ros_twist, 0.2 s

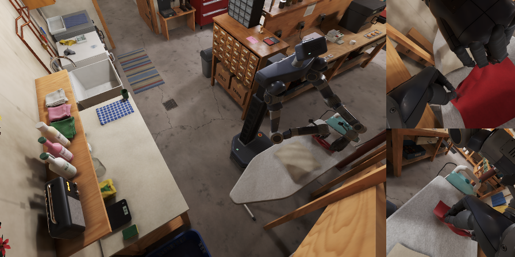R 413 79 132, 0 0 -100, 0 100 0, 0, tips 19 46 125, 23 56 127, 8 51 127, -12 47 122, -28 49 110. L 543 88 107, 0 0 -100, 1 100 0, 0, tips 15 -38 125, 17 -51 126, 7 -45 63, -10 -43 56, -22 -42 51. Base. Camera 576 -1147 1467, -48 28 -83, 54 84 -4

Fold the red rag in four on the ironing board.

right_twist: {linear: {x: -0.002, y: -0.035, z: -0.019}, angular: {x: 0.00, y: 0.00, z: 0.00}}
right_gripper: {position: 0.000}
right_thumb: {thumb_x: 0.000, thumb_y: 0.000, thumb_z: 0.000}
right_index: {index_x: 0.000, index_y: 0.000, index_z: 0.000}
right_middle: {middle_x: 0.000, middle_y: 0.000, middle_z: 0.000}
right_ring: {ring_x: 0.000, ring_y: 0.000, ring_z: 0.000}
right_little: {little_x: 0.000, little_y: 0.000, little_z: 0.000}
left_twist: {linear: {x: -0.001, y: -0.031, z: -0.018}, angular: {x: 0.00, y: 0.00, z: 0.00}}
left_gripper: {position: 0.000}
left_thumb: {thumb_x: 0.000, thumb_y: 0.000, thumb_z: 0.000}
left_index: {index_x: 0.000, index_y: 0.000, index_z: 0.000}
left_middle: {middle_x: 0.000, middle_y: 0.000, middle_z: 0.000}
left_ring: {ring_x: 0.000, ring_y: 0.000, ring_z: 0.000}
left_little: {little_x: 0.000, little_y: 0.000, little_z: 0.000}
cmd_vel: {linear: {x: 0.000, y: 0.000}, angular: {z: 0.00}}
